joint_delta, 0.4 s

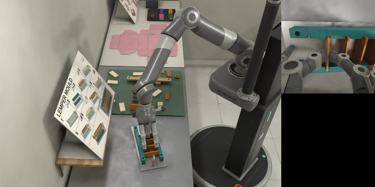R joints -40 52 45 93 -53 57 -64, 227 579 63, -10 6 -99, -82 57 12, 0, tips 0 -13 176, 30 101 173, 0 10 179, -30 100 173. Torso joints 710. Base. Camera -472 1307 1269, 52 -52 -68, -72 -70 -2

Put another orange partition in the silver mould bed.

R502493504499503509494507t500496500i500501500m500505500r500500500 B500500500
